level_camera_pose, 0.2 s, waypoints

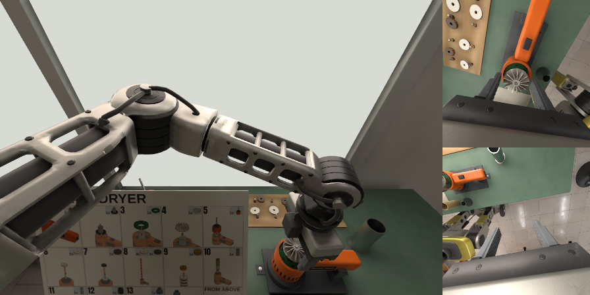R 435 226 25, -1 100 0, 100 1 5, 67. L 164 407 177, 0 100 0, 8 0 -100, 62. Base. Head 9 37. Camera 1358, 0 61 80, 100 0 0
R609557256499600500600501505067 L541602294500600500508500400062 B500500500 E500500

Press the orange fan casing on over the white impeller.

L541595295501600500508500400062
